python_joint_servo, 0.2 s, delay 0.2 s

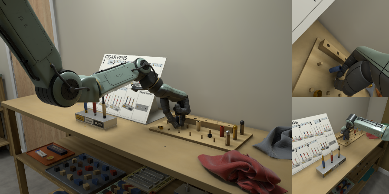R joints -26 20 76 -33 -67 22, 680 175 32, 6 -34 -94, 100 6 4, 0, tips 19 42 148, 22 70 150, 8 52 84, -13 49 75. Torso joints 766. Camera 134 -702 414, 41 88 -26, 90 -43 -4
arm.servo_j([-0.457, 0.351, 1.321, -0.578, -1.161, 0.381])
arm.gripper.move(0.000)
arm.move_thumb(0.019, 0.042, 0.148)
arm.move_index(0.022, 0.070, 0.150)
arm.move_middle(0.008, 0.052, 0.084)
arm.move_ring(-0.013, 0.049, 0.075)
torso.move(0.766)

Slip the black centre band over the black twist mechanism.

arm.servo_j([-0.457, 0.347, 1.325, -0.577, -1.161, 0.379])
arm.gripper.move(0.006)
arm.move_thumb(0.019, 0.038, 0.148)
arm.move_index(0.021, 0.074, 0.150)
